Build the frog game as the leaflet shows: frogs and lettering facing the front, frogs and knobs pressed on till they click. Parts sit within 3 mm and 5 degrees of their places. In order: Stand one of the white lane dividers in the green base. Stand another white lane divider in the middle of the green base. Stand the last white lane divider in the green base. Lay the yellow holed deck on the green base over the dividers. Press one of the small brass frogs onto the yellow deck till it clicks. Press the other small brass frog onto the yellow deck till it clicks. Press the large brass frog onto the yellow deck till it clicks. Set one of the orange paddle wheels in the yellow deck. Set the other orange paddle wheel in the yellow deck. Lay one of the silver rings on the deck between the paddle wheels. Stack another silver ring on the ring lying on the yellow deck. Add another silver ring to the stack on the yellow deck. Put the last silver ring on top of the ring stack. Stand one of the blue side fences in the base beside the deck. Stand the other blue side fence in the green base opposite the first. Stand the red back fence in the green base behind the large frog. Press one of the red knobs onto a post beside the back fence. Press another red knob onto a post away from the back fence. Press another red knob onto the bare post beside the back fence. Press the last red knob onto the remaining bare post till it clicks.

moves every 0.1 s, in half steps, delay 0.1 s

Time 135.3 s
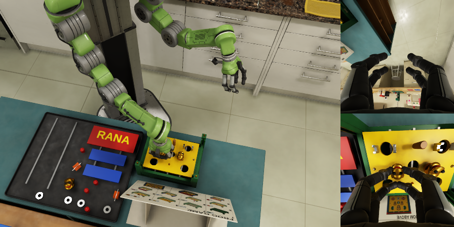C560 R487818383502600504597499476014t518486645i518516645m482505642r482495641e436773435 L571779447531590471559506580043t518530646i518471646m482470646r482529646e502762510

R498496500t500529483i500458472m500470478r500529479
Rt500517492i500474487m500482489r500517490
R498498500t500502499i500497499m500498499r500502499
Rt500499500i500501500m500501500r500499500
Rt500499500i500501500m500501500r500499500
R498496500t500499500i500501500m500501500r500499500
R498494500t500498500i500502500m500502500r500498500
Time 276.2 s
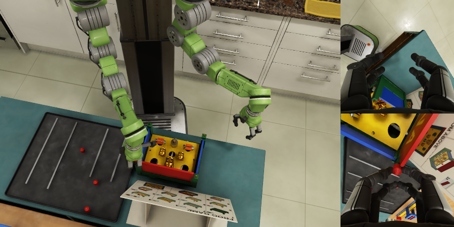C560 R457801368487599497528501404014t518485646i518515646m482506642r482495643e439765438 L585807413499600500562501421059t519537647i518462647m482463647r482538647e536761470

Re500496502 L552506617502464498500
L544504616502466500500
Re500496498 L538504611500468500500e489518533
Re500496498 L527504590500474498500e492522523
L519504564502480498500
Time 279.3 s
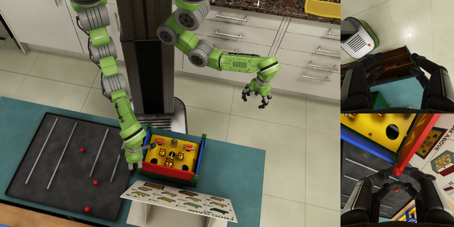C560 R458805367490599496528499404012t518487645i518515645m482505642r482496642e439767437 L598808447500600500585500447059t519537647i518462647m482463647r482538647e532765482

hold
R496514502
R498504502e502492500
R498498500e502486500
R498492502
R498492502
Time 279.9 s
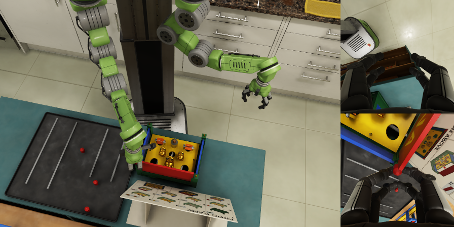C560 R458805367489599498528501404012t519487645i518515646m482505642r482496642e439765438 L598808446500600500585500447059t519537647i518462647m482463647r482538647e532765482

hold
hold
R498496502t500519491i500471486m500480488r500520488
R498498502t500499500i500499500m500499500r500501500
Ri500501500m500501500r500499500
R498498502t500499500i500501500m500501500r500499500
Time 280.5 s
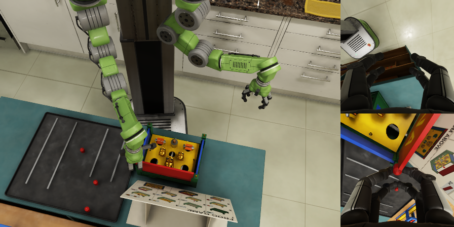C560 R458804367488599497528501404016t519485646i518517647m482507643r482494643e439765438 L598808446500600500585500447059t519537647i518462647m482463647r482538647e532765482

R498496502t500499499i500501499m500501499r500499499
R496490502t500498500i500502500m500502500r500499500
R489470507500504500500t500490500i500508500m500512502r500487502
R473456513500510502500t500484501i500514500m500520503r500479503
R437478529500522504500t500483501i500515500m500524503r500476503
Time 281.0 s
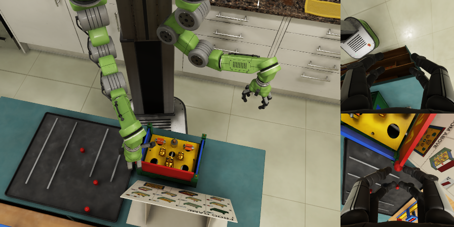C560 R455799368488599498525501403033t519475646i518524646m482517644r482483644e438762438 L598808446500600500585500447059t519537647i518462647m482463647r482538647e532765482

R402516544501534508500i500511500m500518502r500482502
R383538552501542508500
R381544553501544508500t500499500m500505501r500495501
R383548552501544510500
R383550552503544510500
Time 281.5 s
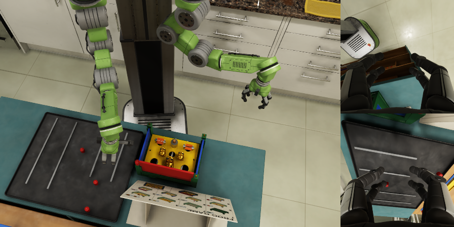C560 R427807381482598503489501401054t519465646i518535646m482535647r482465647e426770451 L598808446500600500585500447059t519537647i518462647m482463647r482538647e532765482

R383548552503544510500
R383548552501544510500
R385546552501542510500
R394544549501540508500
R418542539501530508500
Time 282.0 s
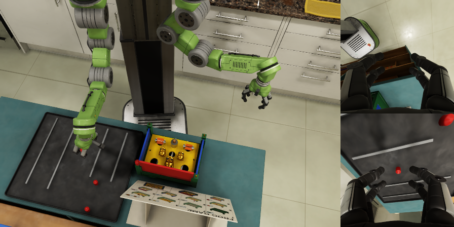C560 R397820394478597513452500413054t519465646i518535646m482535647r482465647e418779460 L598808446500600500585500447059t519537647i518462647m482463647r482538647e532765482

R446536526501520506500
R475522511
R492510503
R498506502
hold
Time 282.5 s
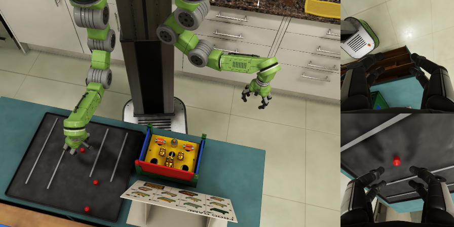C560 R389825398477596515444500417054t519465646i518535646m482535647r482465647e417783462 L598808446500600500585500447059t519537647i518462647m482463647r482538647e532765482

R500500502
hold
hold
hold
Re502460504
Re502460504
R500500502
Re502460504
Re502460504
Re502458504
Re502458504
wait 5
R498520500500502500500t500505500i500495500m500494500r500506500
R498540500t500511500i500489500m500489500r500511500
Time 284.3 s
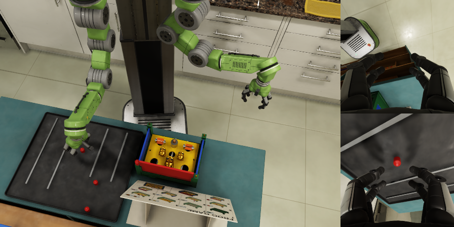C560 R390826398477596515444499417054t519465646i518535646m482535647r482465647e417784462 L598808446500600500585500447059t519537647i518462647m482463647r482538647e532765482

R498540500t500512500i500488500m500488500r500512500
R498526500t500512500i500488500m500488500r500513500
R500514502t500512500i500488500m500488500r500513500
Rt500512500i500488500m500488500r500513500
Rt500502499i500497499m500496499r500504499
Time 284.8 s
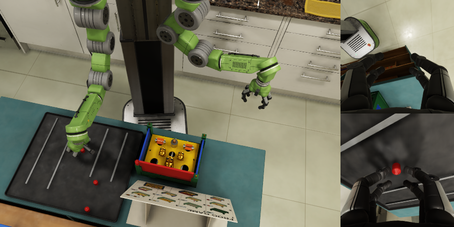C560 R389834397477596515443500418019t519483647i518518647m482518647r482483647e417787463 L598808446500600500585500447059t519537647i518462647m482463647r482538647e532765482

R498498502t500506497i500490496m500490496r500510496
Rt500512494i500481491m500484492r500516491
R498500502t500516493i500478490m500480490r500520490
R500500502m500486493r500514493
R502496502i500479491
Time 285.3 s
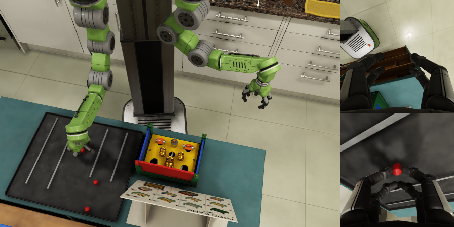C560 R389834397477596515443499418014t519485646i518515646m482506642r482495642e417787463 L598808446500600500585500447059t519537647i518462647m482463647r482538647e532765482

R513478505500492500500t500515494
R529462507500478500500
R558456512500456500500
R584460517500438500500
R599462520502426500500
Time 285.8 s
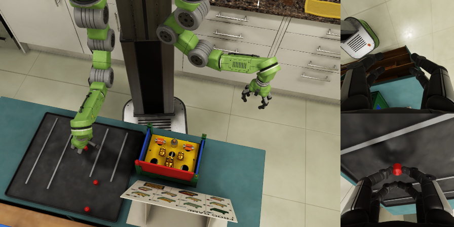C560 R398826399474596509464499407014t519486646i518515646m482506642r482495642e420785469 L598808446500600500585500447059t519537647i518462647m482463647r482538647e532765482

R603460522502422500500
R603460522502422498500
R603460520502422498500
R603460520502420498500
R603460520500420498500
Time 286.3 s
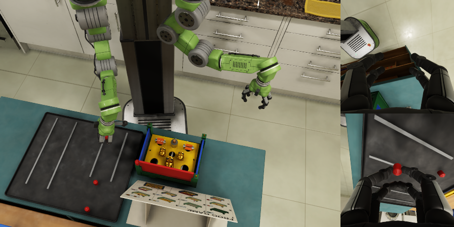C560 R426816403474596490535500406014t519486646i518515646m482506642r482495642e423782479 L598808446500600500585500447059t519537647i518462647m482463647r482538647e532765482

R603460522500422498500
R603460522502422500500
R603460520502420500500
R600460518500420498500e510480495
R596462518500424498500
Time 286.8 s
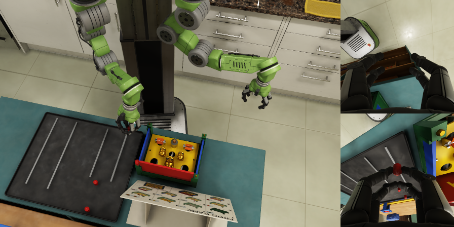C560 R454805408486596475589501454013t519486646i518515646m482506642r482495642e424778481 L598808446500600500585500447059t519537647i518462647m482463647r482538647e532764482

R588466517502432498500
R570480513502446498500
R549492509500462498500
R524502504500480498500
R506506501
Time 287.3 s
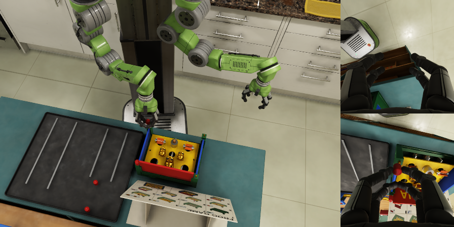C560 R474799411500596472600501502013t519486646i518515646m482506642r482495642e428776478 L598808446500600500585500447059t519537647i518462647m482463647r482538647e532764482

hold
R496504502
hold
hold
hold
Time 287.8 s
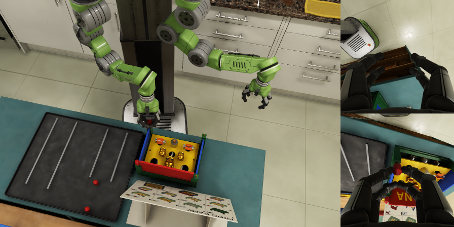C560 R474801411501596472600500503013t519486646i518515646m482506642r482495642e427777478 L598808446500600500585500447059t519537647i518462647m482463647r482538647e532764482

R494502503496500496500t500524487i500466481m500476485r500524485
R490506505491500495500t500534478i500454467m500464472r500536472
R493510507t500534477i500453465m500463471r500536471e491524511
R496514504498500498500t500535477i500453465m500463471r500536471e496518504
R498518502t500534478
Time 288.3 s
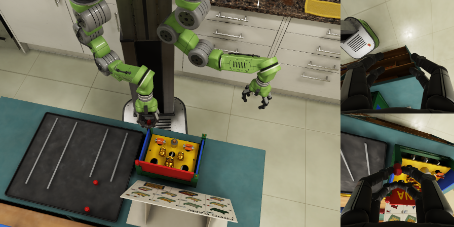C560 R473802411503595469600498503012t519487645i518515645m482505642r482496642e425781481 L598809446500600500585500447059t519537647i518462647m482463647r482538647e532765482

R496520500i500452465
R494518501
R494522503
R494522503
R494522503
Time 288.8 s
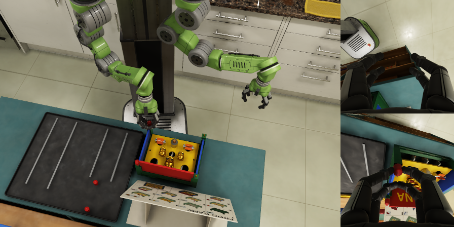C560 R473804411504595468600497503012t518488644i518516645m482505642r482496642e425782481 L598808446500600500585500447059t519537647i518462647m482463647r482538647e532765482

hold
hold
R496512502
R496502502
R498496502
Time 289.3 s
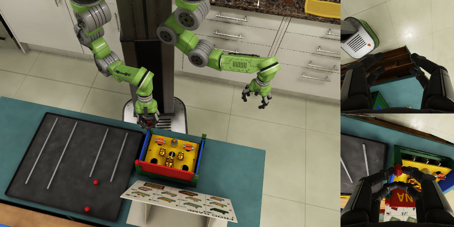C560 R473804411504595469600497502012t518488644i518516645m482505642r482496642e425781481 L598809446500600500585500447059t519537647i518462647m482463647r482538647e532765482

R498492504
hold
hold
hold
R498496502t500518491i500472486m500479488r500521488
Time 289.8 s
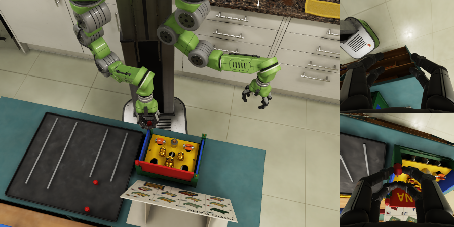C560 R473804411503595469600497502012t519488645i518516646m482505642r482496642e425781481 L598808446500600500585500447059t519537647i518462647m482463647r482538647e532765482

R498498500t500500499i500499500m500499500r500501500
Rt500499500i500501500m500501500r500499500
R498496500t500499500i500501500
R498496500t500499500i500501500m500501499r500499499
R496490500t500498500i500501500m500502500r500498500
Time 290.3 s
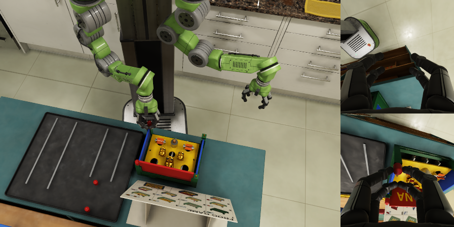C560 R473803411503595469600497503018t519485645i518518646m482508643r482493643e425781481 L598808446500600500585500447059t519537647i518462647m482463647r482538647e532765482

R492472497502498500500t500490501i500508500m500512502r500487502
R485458488502494500500t500484501i500516499m500520503r500479503
R457476458504486502500t500482501i500518499m500523503r500476503
R431508431506478503500t500489500i500511500m500518502r500482502
R419530418506472503500t500495500r500489501
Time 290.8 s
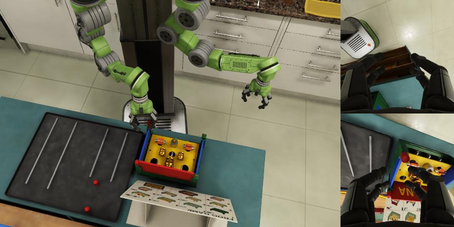C560 R465799403505596472599498512053t519466646i518535646m482530646r482470646e426778476 L598808446500600500585500447059t519537647i518462647m482463647r482538647e532765482

R415538414504472504500
R415542412505472506500
R415542414505470506500m500501500
R417542416504470504500
R417542416504472504500
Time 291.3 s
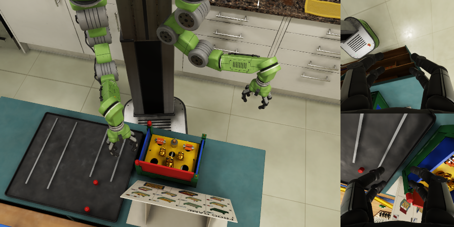C560 R442810380509598481592499539055t519465646i518536646m482535646r482465646e425778462 L598808446500600500585500447059t519537647i518462647m482463647r482538647e532765482

R417542414505472506500
R417540414505472506500
R419538418504472504500
R426536425502474504500
R444534443500482504500
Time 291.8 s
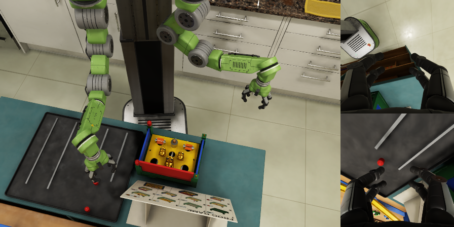C560 R421821358510599489579499561055t519465646i518536646m482535646r482465646e419772441 L598808446500600500585500447059t519537647i518462647m482463647r482538647e532765482

R466530465500488504500
R484520484
R496510496
R500504502
R502502502
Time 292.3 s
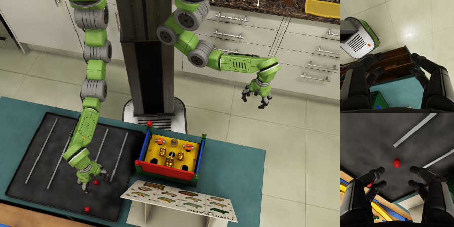C560 R416826353509599490576500565055t519465646i518536646m482535646r482465646e417770436 L598808446500600500585500447059t519537647i518462647m482463647r482538647e532765482

R500502502
hold
hold
hold
R498520502t500505500i500495500m500495500r500505500
R498540502t500511500i500489500m500489500r500511500
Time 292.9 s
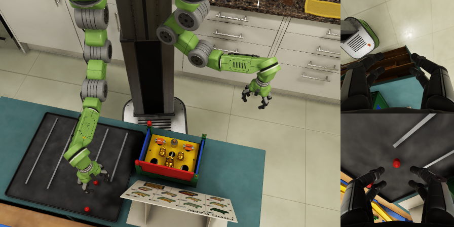C560 R416827353509599490576500565055t519465646i518536646m482535646r482465646e417771436 L598808446500600500585500447059t519537647i518462647m482463647r482538647e532765482

R498540502t500512500i500488500m500488500r500512500
R498526500498500498500t500512500i500488500m500488500r500512500
R498514502t500511500i500488500m500488500r500511500
Rt500511500i500488500m500488500r500511500
Rt500502500i500494500m500495500r500505500
